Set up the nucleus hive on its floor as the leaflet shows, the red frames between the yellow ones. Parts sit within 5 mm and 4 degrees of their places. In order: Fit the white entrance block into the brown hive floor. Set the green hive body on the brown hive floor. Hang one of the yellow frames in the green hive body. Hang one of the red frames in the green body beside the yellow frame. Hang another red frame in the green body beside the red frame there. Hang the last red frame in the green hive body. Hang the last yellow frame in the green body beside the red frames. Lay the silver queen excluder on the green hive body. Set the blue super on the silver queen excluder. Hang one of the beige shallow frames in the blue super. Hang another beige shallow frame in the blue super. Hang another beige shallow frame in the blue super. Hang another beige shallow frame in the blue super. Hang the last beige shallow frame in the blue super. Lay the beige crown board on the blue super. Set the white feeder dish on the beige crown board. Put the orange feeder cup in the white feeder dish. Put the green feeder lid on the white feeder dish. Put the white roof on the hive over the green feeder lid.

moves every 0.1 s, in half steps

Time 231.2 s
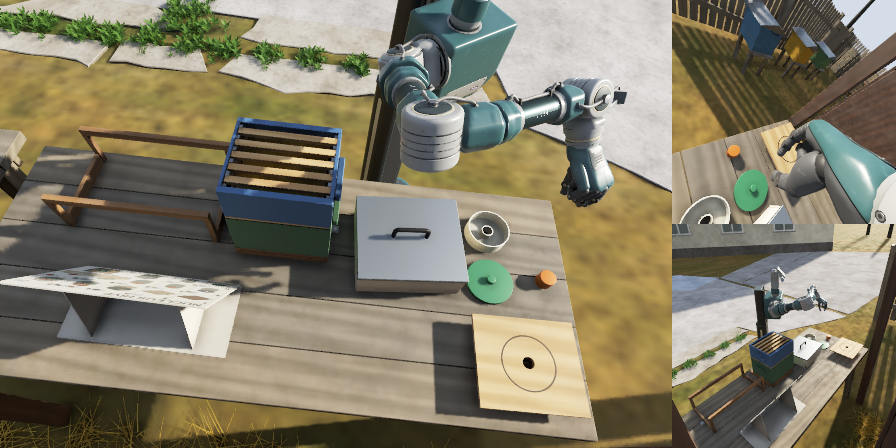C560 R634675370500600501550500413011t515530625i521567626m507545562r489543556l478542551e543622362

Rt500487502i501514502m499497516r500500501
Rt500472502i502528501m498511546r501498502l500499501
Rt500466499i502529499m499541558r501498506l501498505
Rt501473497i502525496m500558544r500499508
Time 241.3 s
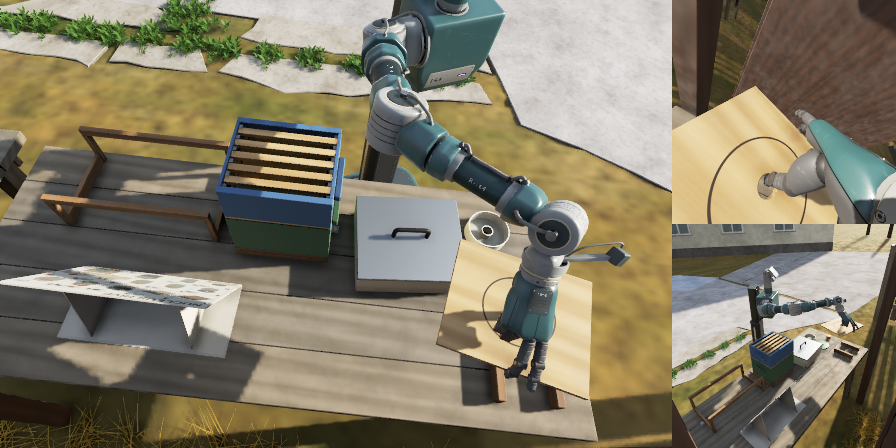C560 R582675299503600505482505402096t523522627i527644596m501626621r490540566l478539559e533634381

B454519420
B454519420
B455518422
B458517427
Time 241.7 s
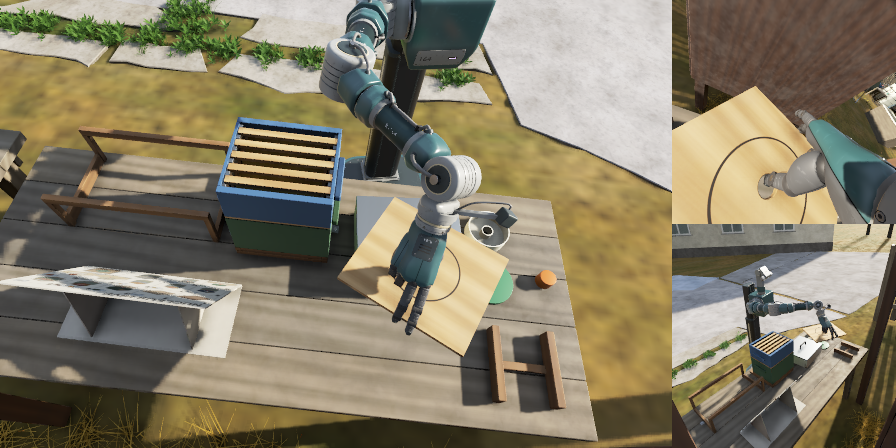C560 R546675319504600504463505407096t523522627i527644596m501626621r490540566l478539559e512635413

B462515435
B467513445
B474510456
B482507468
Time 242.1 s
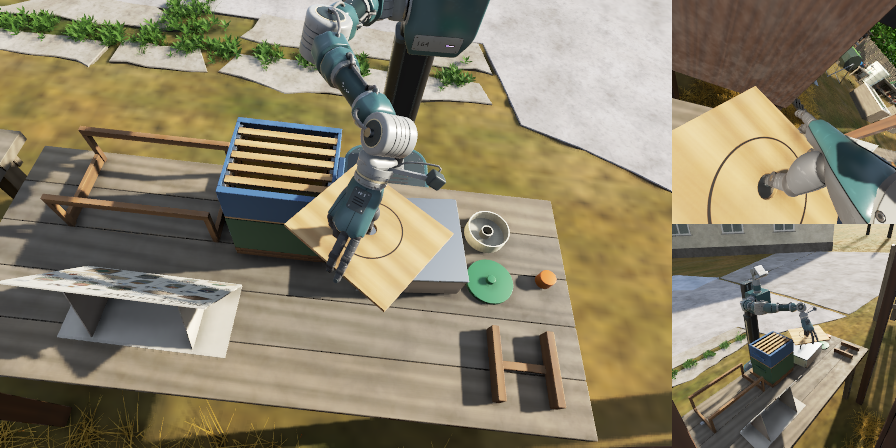C560 R517675342504600503447505415096t523522627i527644596m501626621r490540566l478539559e501635438

B491503483
hold
hold
hold
